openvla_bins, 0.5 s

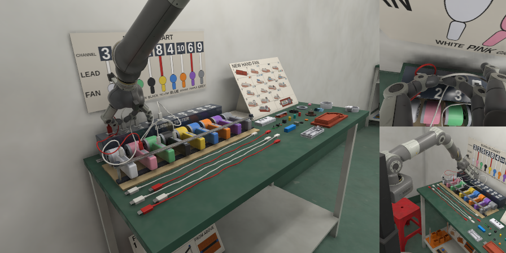R -242 -19 803, -28 63 73, 73 -35 58, 7, tips 0 -21 159, 30 96 176, 0 10 162, -30 96 176. Base. Camera 341, -7 -94 -33

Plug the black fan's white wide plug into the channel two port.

128 128 128 128 128 128 24 128 120 132 128 145 116 128 148 136 128 144 117 128 128 128
